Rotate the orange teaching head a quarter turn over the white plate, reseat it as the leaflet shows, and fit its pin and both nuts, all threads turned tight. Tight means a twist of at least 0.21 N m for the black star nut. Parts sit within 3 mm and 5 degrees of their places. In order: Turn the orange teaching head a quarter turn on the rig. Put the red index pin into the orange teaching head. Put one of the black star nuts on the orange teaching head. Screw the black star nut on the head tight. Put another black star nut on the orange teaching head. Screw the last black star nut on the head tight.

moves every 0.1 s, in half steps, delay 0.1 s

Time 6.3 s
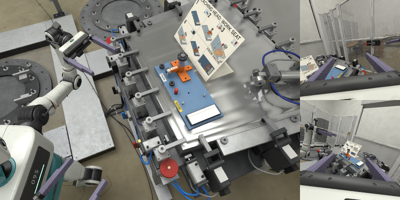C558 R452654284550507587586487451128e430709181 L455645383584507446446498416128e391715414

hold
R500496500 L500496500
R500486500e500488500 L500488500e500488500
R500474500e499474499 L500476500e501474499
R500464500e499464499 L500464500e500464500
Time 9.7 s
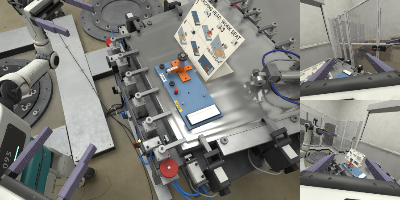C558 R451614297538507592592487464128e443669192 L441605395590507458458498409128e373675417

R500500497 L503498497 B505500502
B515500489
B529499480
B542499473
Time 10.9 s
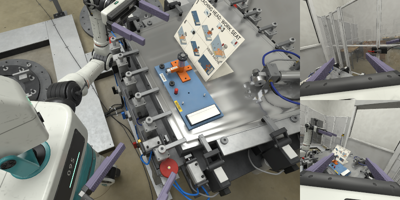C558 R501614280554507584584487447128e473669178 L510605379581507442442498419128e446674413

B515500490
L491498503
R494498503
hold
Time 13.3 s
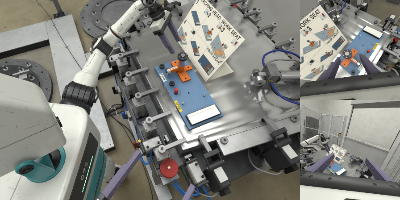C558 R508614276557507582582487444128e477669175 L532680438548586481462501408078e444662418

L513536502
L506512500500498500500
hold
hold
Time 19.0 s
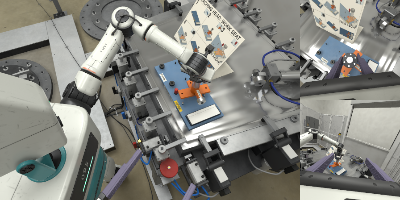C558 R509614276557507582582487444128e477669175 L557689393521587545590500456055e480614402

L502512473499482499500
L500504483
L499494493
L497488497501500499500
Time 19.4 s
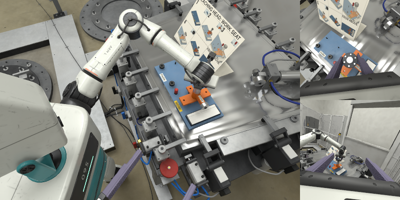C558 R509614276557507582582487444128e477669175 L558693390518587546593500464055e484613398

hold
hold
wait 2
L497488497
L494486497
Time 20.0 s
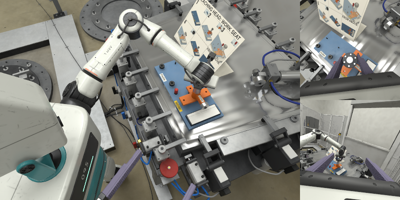C558 R509614276557507582582487444128e477669175 L557693390518587546593500464055e484613398

hold
hold
hold
L499492496
L499494496
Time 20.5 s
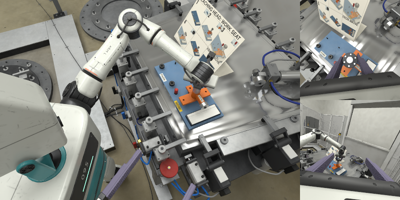C558 R509614276557507582582487444128e477669175 L557692390518587546593500464055e484613398

L497496494
L497496494500498500500
L499498496
L497498497e501510504
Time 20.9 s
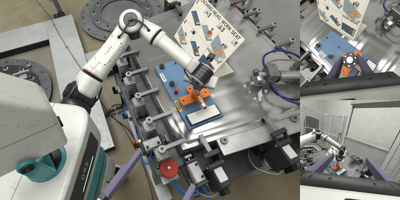C558 R509614276557507582582487444128e477669175 L557694390517587546593501464055e485613398

L497498497e500510506
L497498497e500504503
Le500498500
hold
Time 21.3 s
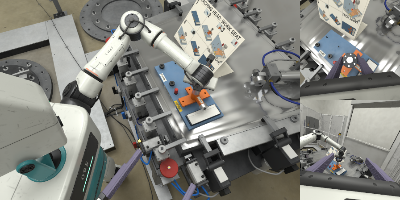C558 R509614276557507582582487444128e477669175 L557696390517587546593501464055e485615398

hold
hold
L497502497
L496514496499502499500
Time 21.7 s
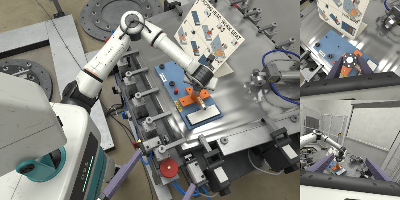C558 R509614276557507582582487444128e477669175 L557696390517587546593501464055e485615398

L496516496
L499506496
L499498496
hold
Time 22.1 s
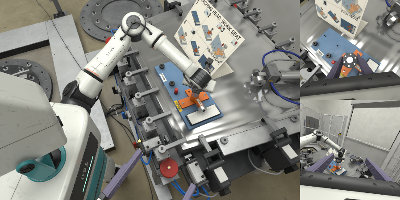C558 R509614276557507582582487444128e477669175 L557700390517587546593500464055e486617398

L497492497
hold
L499500499500500500518
hold
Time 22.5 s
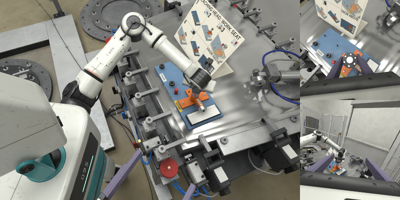C558 R509614276557507582582487444128e477669175 L557700390517587546593500464055e486617398

hold
hold
hold
hold
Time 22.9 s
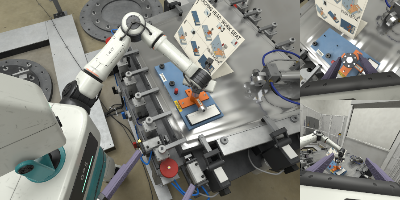C558 R508614276557507582582487444128e477669175 L557700390518587546593500464073e486617398

L497498500
L497474497
L493450493500502500500
L486446494501510499500
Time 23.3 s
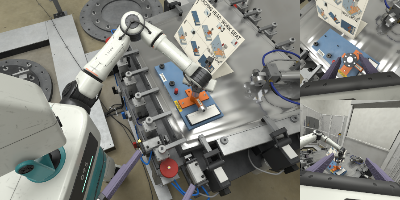C558 R509614276557507582582487444128e477669175 L557697389518587546593500463073e485616398

L477456502501522499500
L466470511500532500500
L457482516500540500462
L450498520503548500500
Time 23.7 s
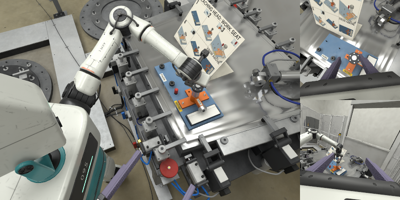C558 R508614276557507582582487444128e477669175 L551688390527587542584499446073e476615405

L444510523503552500500
L446522519501550499500
L449530516500546500500e413682519
L453536517503542500500e417662494
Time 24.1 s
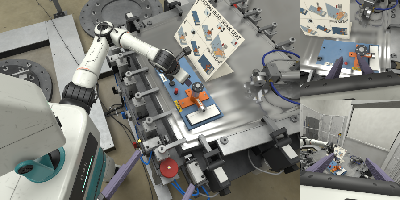C558 R508614276557507582582487444128e477669175 L539691394542586528558498418046e454641419

L453544520504536502500
L460552519503530500500
L474560514503522500500
L486564508501516501500
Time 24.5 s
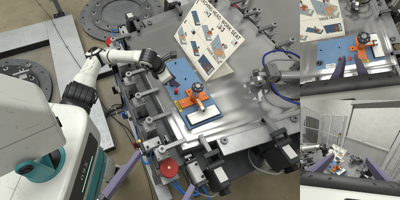C558 R508614276557507582582487444128e477669175 L530701397549585517534499406035e436672415

L496566504501510501500
L500556503
L503530500500502500500
hold
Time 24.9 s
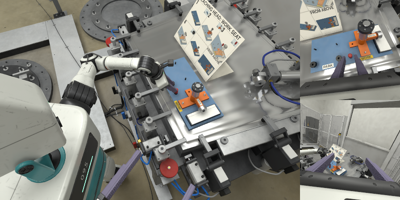C558 R508614276557507582582487444128e477669175 L529713398550585515528500404035e428678411

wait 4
L501502501
hold
hold
hold
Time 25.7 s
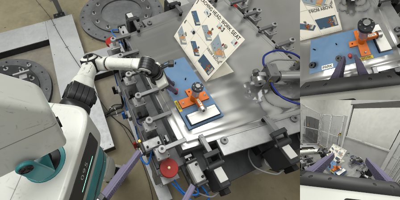C558 R508614276557507582582487444128e477669175 L530714398550586515528500404035e428679411

L511520503
L522540506
L524542508
L518530505
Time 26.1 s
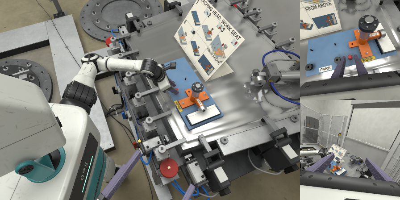C558 R508614276557507582582487444128e477669175 L533719399549586515528500404035e429679411

L508516503
hold
hold
L500500500500500500464
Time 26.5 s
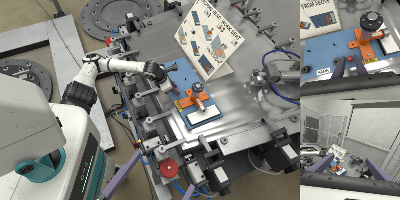C558 R508614276557507582582487444128e477669175 L534722400550585515528500404035e430679411

hold
hold
hold
hold
hold
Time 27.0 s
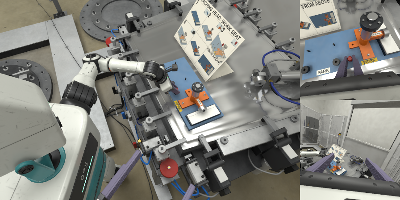C558 R508614276557507582582487444128e477669175 L534722400550586515528500404018e430679411

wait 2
L500480500
L500462500
L500454500
L504456499
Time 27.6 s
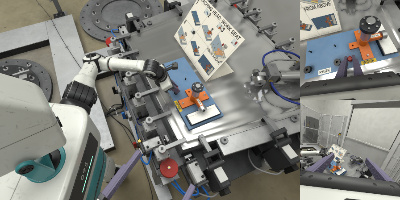C558 R508614276557507582582487444128e477669175 L534718400550585515528500404018e431678412

L527470499e535468516
L552486500e552452522
L566498500
L564504500
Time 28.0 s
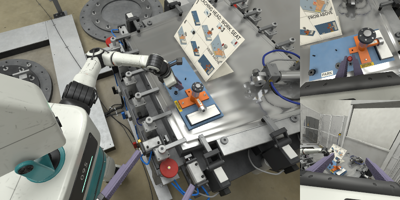C558 R508614276557507582582487444128e477669175 L540712400549586515528500404018e438671415

L551510501
L537514501
L520510498
L506504497
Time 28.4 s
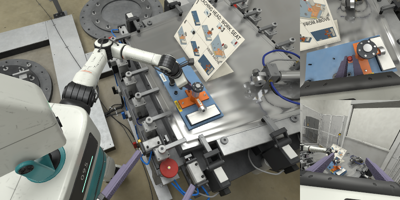C558 R508614276557507582582487444128e477669175 L551714400549586515528501404018e448660418

hold
hold
hold
L501504501
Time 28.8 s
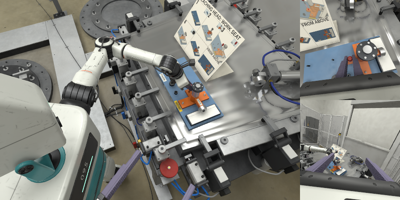C558 R508614276557507582582487444128e477669175 L552714400550585515528500404018e449659418

L501508501
L500512500
L500518500
L500526500
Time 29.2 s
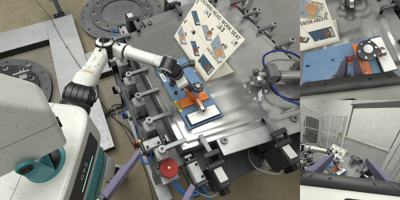C558 R508614276557507582582487444128e477669175 L552716400550586515528500404018e449660418

L500528500
L500526500
L500520500
L500510500
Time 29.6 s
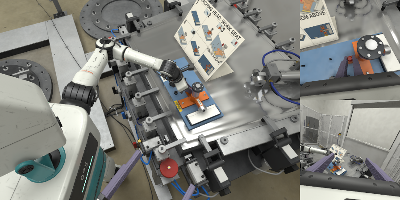C558 R508614276557507582582487444128e477669175 L552722400550586515528500404018e449661417

hold
L500504500499500501500
hold
hold
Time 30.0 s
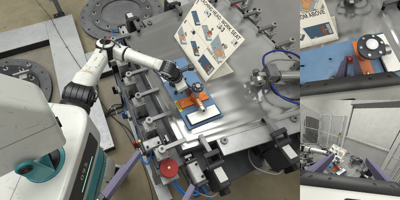C558 R508614276557507582582487444128e477669175 L552722400550586514528500404018e449661417

L500504500500500500514
hold
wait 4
L500504500
hold
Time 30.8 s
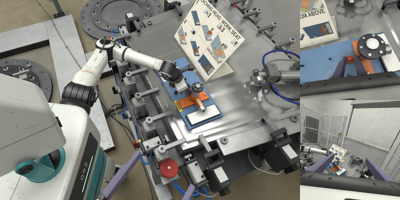C558 R508614276557507582582487444128e477669175 L552723400550586514528500404032e449662417

L497496500
L487482498499498501500
L476470498497492506514
L467470509493478513500e504478504
